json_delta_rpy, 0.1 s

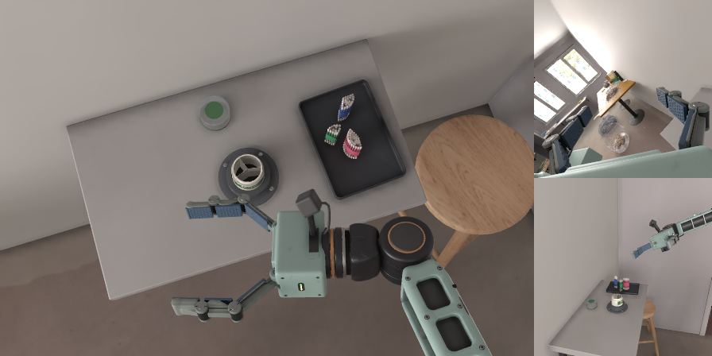R 385 157 349, -36 93 -12, 86 28 -42, 131. Camera 319 16 1226, 22 9 -97, 35 -94 0

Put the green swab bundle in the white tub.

{"arm": {"position": {"x": 3.5, "y": 1.5, "z": 5.1}, "rotation": {"roll": -1.6, "pitch": -0.1, "yaw": -2.7}, "grip": 0.66}}
